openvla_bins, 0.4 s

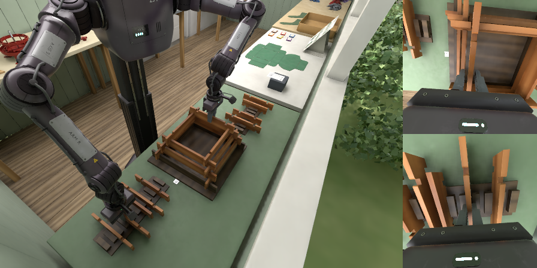R -298 321 792, -5 68 73, -53 60 -60, 9. L 49 -78 989, -5 68 73, -54 60 -59, 22. Base. Camera 850, 5 -68 -73

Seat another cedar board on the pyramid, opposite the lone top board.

129 115 114 128 128 128 1 131 116 116 128 128 128 52 128 128 128
